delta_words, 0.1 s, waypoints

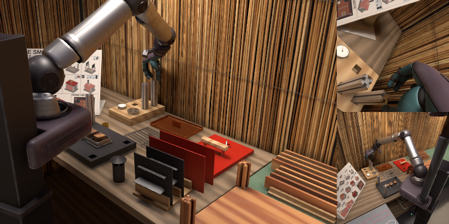R -54 480 1545, 19 96 19, -72 0 70, 34, tips 15 22 124, 24 71 125, 6 71 125, -10 40 66, -21 39 60. Base. Camera 654, 1 39 92, 100 -2 0

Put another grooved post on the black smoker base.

R down 21 near 1t500499500i500500500m500500500r500500500l499500499 B500500500
